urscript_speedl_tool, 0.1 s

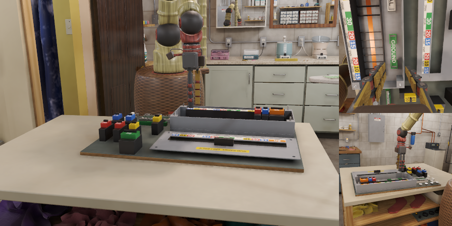R 78 283 1273, 1 100 0, -26 0 -97, 52. Camera 410, -1 25 97, 100 3 0

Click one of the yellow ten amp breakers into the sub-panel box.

speedl(in_tool([-0.240, 0.084, 0.003, 0.00, 0.00, 0.00]), a=5)
rq_move(155)
